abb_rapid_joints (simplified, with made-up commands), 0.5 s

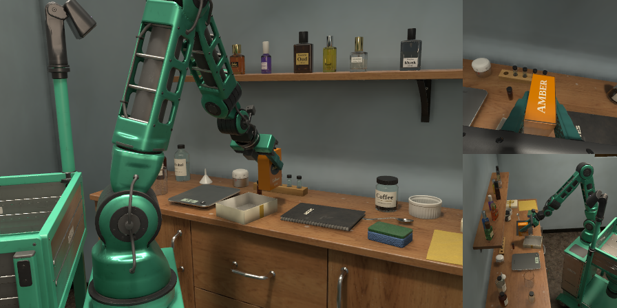R joints -2 13 48 134 10 -17 -3, 692 363 142, 56 56 -60, 71 -70 1, 40. Camera 301 -939 456, 19 96 -20, 98 -20 -4
MoveAbsJ [-2.3,12.7,48.4,134.4,10.4,-16.8,-2.5], v10, fine, tool0;
g_MoveTo 39.9;

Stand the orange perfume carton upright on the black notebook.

MoveAbsJ [12.4,14.0,41.4,131.9,-7.6,-13.3,-20.2], v300, fine, tool0;
g_MoveTo 35.9;
